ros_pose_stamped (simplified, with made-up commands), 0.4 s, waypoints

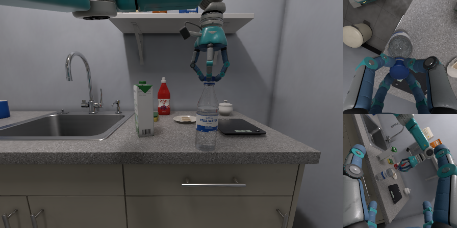R 331 -70 321, 15 99 -7, 96 -13 26, 126, tips 0 -73 123, 72 0 123, 0 72 123, -72 0 123. L 536 307 217, 1 -1 -100, -52 85 -1, 24, tips 0 17 121, 19 0 122, 0 -20 122, -19 0 122. Camera 142 66 209, 69 69 -21, 71 -71 0
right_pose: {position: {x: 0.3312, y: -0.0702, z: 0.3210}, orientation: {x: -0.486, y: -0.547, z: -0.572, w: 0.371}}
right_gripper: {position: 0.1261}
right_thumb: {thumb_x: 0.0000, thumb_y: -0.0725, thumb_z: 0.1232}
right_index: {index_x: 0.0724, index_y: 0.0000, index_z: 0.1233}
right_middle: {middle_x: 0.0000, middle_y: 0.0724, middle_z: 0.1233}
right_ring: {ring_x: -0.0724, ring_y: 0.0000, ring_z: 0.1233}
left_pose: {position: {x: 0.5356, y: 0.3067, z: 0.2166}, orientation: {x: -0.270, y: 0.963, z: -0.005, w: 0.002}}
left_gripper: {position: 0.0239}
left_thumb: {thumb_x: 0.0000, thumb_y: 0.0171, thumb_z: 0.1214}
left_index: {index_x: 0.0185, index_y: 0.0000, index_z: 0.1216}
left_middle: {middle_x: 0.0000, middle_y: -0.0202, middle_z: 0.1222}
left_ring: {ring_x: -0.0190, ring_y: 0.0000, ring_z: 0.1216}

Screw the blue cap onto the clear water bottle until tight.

right_pose: {position: {x: 0.3314, y: -0.0701, z: 0.3211}, orientation: {x: -0.486, y: -0.547, z: -0.572, w: 0.371}}
left_pose: {position: {x: 0.5357, y: 0.3066, z: 0.1926}, orientation: {x: -0.130, y: 0.991, z: 0.000, w: 0.002}}
left_gripper: {position: 0.0094}
left_thumb: {thumb_x: 0.0000, thumb_y: -0.0080, thumb_z: 0.1043}
left_index: {index_x: -0.0165, index_y: -0.0020, index_z: 0.0946}
left_middle: {middle_x: 0.0000, middle_y: 0.0169, middle_z: 0.0938}
left_ring: {ring_x: 0.0160, ring_y: -0.0020, ring_z: 0.0947}
